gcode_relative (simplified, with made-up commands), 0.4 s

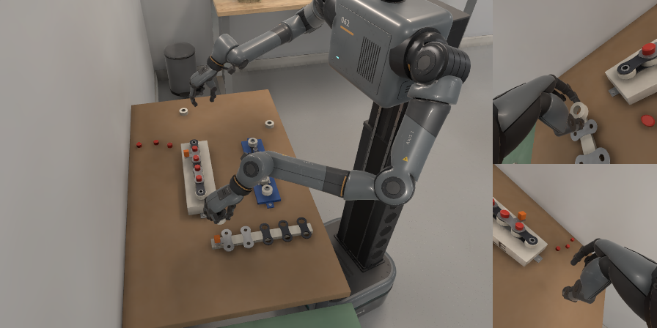R 439 -442 153, -1 -1 -100, 99 -17 0, 31, tips 17 14 123, 26 78 125, 6 44 75, -13 40 66. L 585 59 90, 1 0 -100, -99 16 -1, 16, tips 15 -24 123, 26 -69 125, 6 -44 66, -13 -41 58. Base. Camera 820 763 1012, -30 -66 -69, -90 43 -2

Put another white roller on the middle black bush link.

T1 G91 G1 X0.0 Y0.0 Z0.0 A0.0 B0.0 C0.0 S31.1
T2 G91 G1 X-77.9 Y-56.5 Z3.7 A0.0 B0.0 C0.0 S1.4
T2 M100 (thumb) 1.5 0.4 0.9
T2 M100 (middle) 0.0 -1.0 -1.5
